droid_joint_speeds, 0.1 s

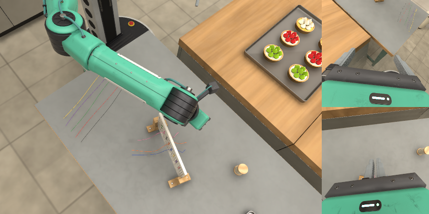R joints 100 32 -99 44 -57 80 -79, 812 -300 124, 13 45 -88, 99 -5 12, 8. L joints 59 36 -48 139 -117 80 31, 451 27 135, 39 -65 -65, -84 -54 4, 110. Torso joints 525. Camera 883 -610 828, -22 32 -92, 72 70 7

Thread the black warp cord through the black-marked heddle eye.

[0.11, 0.46, 0.11, 0.56, 0.12, 0.21, -0.01, 0.92, -0.01, 0.01, 0.00, 0.00, 0.00, -0.01, -0.01, 0.00, 0.002]
